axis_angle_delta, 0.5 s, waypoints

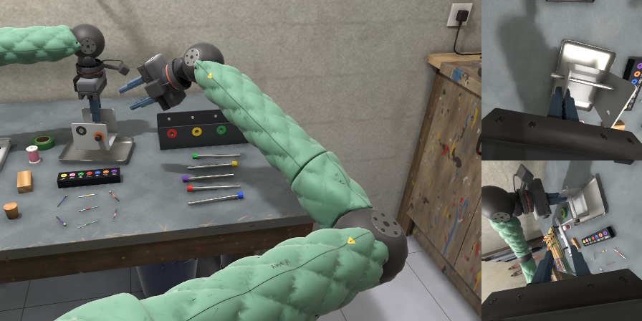R 758 135 981, -15 85 -50, 14 -48 -87, 34. L 840 330 850, 0 1 -100, -89 -46 0, 3. Camera 5 -512 1402, 77 37 -52, 45 -89 3

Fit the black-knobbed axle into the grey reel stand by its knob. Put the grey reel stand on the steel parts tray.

right position: 0.0 0.0 0.0; rotation: 0.43 -0.55 -0.72 0.3
left position: -0.1 0.2 -1.6; rotation: -0.82 0.38 -0.43 0.9; gripper: 0.0
